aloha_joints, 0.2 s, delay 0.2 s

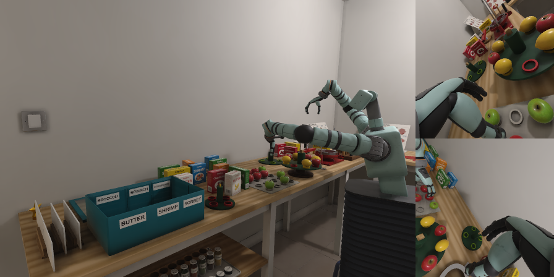R joints 136 80 -68 108 143 -123 103, 452 -198 413, 0 0 -100, 100 0 0, 55, tips 13 5 104, 18 73 105, 3 73 105. L joints 105 57 -80 75 143 -70 -21, 619 109 160, 0 0 -100, -26 97 0, 63, tips 13 -1 105, 18 -77 106, 3 -77 105. Torso joints 155. Base. Camera 103 1594 479, 56 -82 -15, -83 -56 1
[1.833, 0.988, -1.396, 1.316, 2.498, -1.223, -0.359, 0.78, 0.013, -0.001, 0.105, 0.018, -0.077, 0.106, 0.003, -0.077, 0.105, 2.377, 1.403, -1.179, 1.883, 2.499, -2.152, 1.793, 0.69, 0.013, 0.005, 0.104, 0.018, 0.073, 0.105, 0.003, 0.073, 0.105, 0.155, 0.000, 0.000, 0.000]

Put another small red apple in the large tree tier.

[1.700, 0.974, -1.369, 1.195, 2.498, -1.221, -0.534, 0.79, 0.013, -0.001, 0.105, 0.018, -0.077, 0.106, 0.003, -0.077, 0.105, 2.379, 1.404, -1.180, 1.883, 2.501, -2.154, 1.793, 0.70, 0.013, 0.005, 0.104, 0.018, 0.073, 0.105, 0.003, 0.073, 0.105, 0.155, 0.000, 0.000, 0.000]
